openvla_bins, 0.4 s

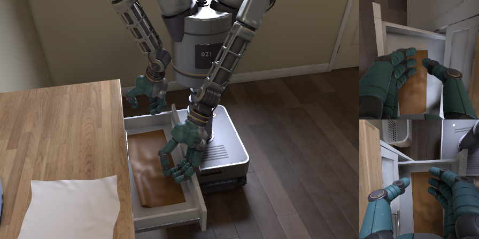R -178 -74 1671, -28 50 82, 96 6 29, 59, tips 0 -45 232, 37 43 235, 0 42 234, -37 43 235. L -31 217 1385, -41 89 20, -84 -29 -45, 18, tips 0 24 232, 37 -21 235, 0 -22 235, -37 -22 235. Camera 1831, -2 -77 -63

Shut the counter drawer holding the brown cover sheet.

112 85 89 131 136 117 75 128 128 128 128 128 128 128 128 128 128 128 128 185 110 137 122 111 150 4 128 123 128 128 134 128 128 133 128 128 133 128
